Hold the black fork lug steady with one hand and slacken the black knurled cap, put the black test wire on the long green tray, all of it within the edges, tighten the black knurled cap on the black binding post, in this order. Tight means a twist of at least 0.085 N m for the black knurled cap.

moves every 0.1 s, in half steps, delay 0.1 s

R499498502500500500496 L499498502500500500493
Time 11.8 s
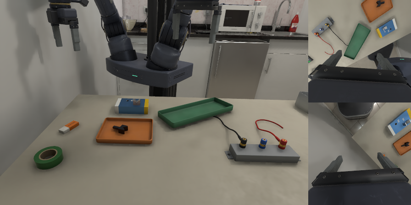C526 R422534428500600500579500438110e427454504 L530520399500600500422500562110e548444474

R514498497500504496500 L507500494
R539500487499512487490 L516502478500502500479
R572500473498522478500 L528506459
R597500461498532470493 L537510439500502500475
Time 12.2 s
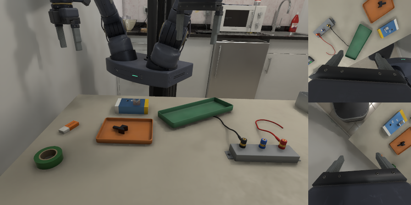C526 R430534425509600499573493432100e428455501 L533521394500600500422500563089e547445469

R613500454496536464500 L545512429500504500500
R619500450497538463493 L548512428498504499486
R620498450496538460500 L548510428498504499500
R616496451496538460493 L546510427498504499485
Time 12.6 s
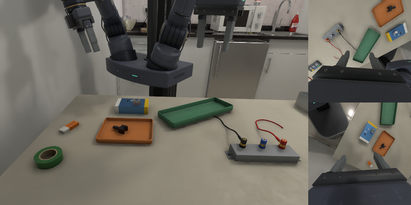C526 R454534414533594492548476416086e431459495 L542524379500600500424500565061e544448455

R619496450496540460500 L548510426498504499500
R617496447495538462493 L546512427498504499486
R617494447495538462500 L548512426
R615496448496538460493 L547512425498504499493
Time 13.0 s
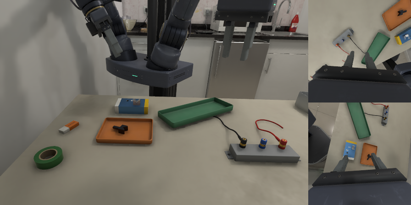C526 R479533403553582478515465407072e435462491 L552527363500600500426500567033e544456440

R613494448496538460500 L540508438
R614494446496540460493 L531506452
R611494447495540462500 L519502473500502500500
R612494450495538462493 L508500490
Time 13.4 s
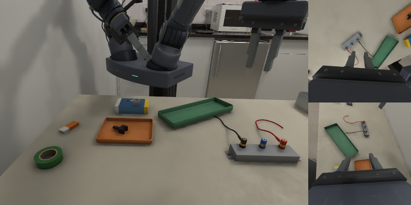C526 R503533392565564459479464409058e440467485 L559529352500600501427500568026e544465429

R608494448495538462500
R609492446495540462493
R607492446495540462500
R608492448495538462493
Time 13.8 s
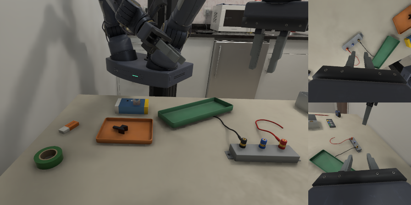C526 R525532380566545440446473420044e450476478 L559528351500600500427500569026e544465429

R607494448495540462500
R605492447495540462495
R597494450496536464500
R577496458497532469500
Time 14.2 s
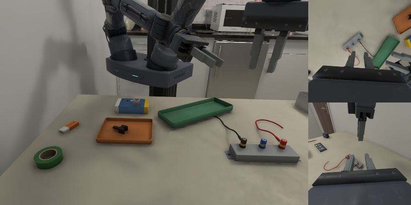C526 R549531368556526421420492440032e463493471 L559529351500600500427500569026e544465429

R560496469496526475500
R542496477495518483500
R528494489497512490500
R511496498498506495497
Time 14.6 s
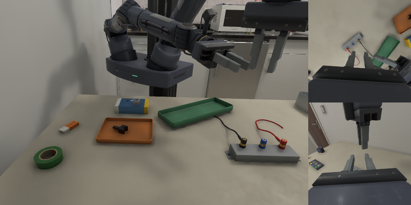C526 R557531364549520415413500450032e477506472 L559529351500600500427500569026e544465429

R501496503498502499497
R497496503500500500497
hold
hold
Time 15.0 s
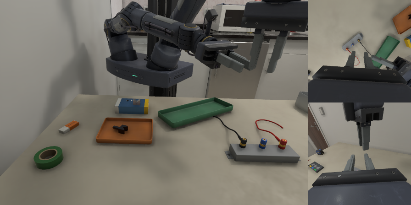C526 R558530363548519415413500451029e478506472 L559528352500600500427500569026e544465429

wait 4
L498496506
hold
L500496504
hold
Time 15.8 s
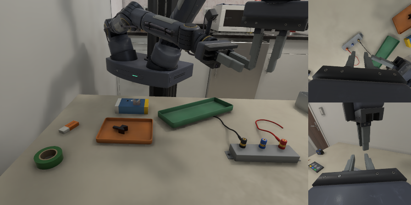C526 R558530363549519415413500451029e478506472 L559528352500600500427500569026e544464429

hold
R499500504
R499508504e506510502 L499506504e503510499
R500520506e504522501 L499518504e503524499
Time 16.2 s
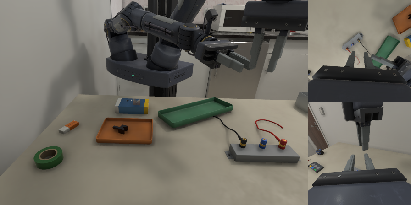C526 R558532363548519415413500451029e478507472 L559529352500600500427500569026e545465429

R500532506e502536501 L499532502e503538499
R498544506e500546500 L501542503e501544498
R496552505e501552498 L501552503e501546498
R498550506e501550498 L499548504e501546498
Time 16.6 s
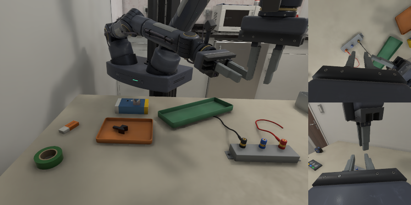C526 R558542363548519415413500451029e478515472 L559539352500600500427500569026e545473429

R499542504e502546501 L499542504e501544498
R499538504e502544501 L500538504e501542498
R498538506e502542501 L501536503e501542498
R498540506e500544500 L499538502e501544498
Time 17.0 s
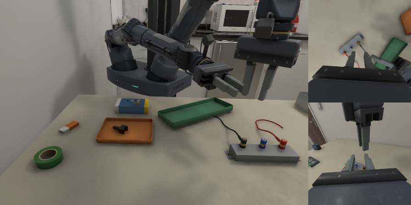C526 R558549363549519415413500451029e478524472 L559547352500600500427500569026e545481429

R499536504e502542501 L499536502e501544498
R499538504e502542501 L499536502e501544498
R500540506e502542501 L501538503e501544498
R498538506e502540501 L499536502e499542497
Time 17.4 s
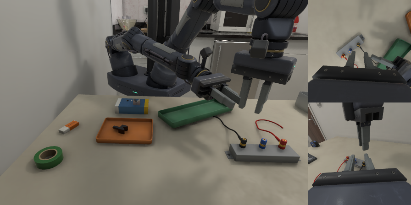C526 R558559363549519415413500451029e478533472 L559556352500600500427500568026e545490429

R499534504e502540501 L499536504e499542497
R499536504e502542501 L499538504e501542498
R500538506e500542500 L501538503e501542498
R498536506e500540500 L499534502e501542498
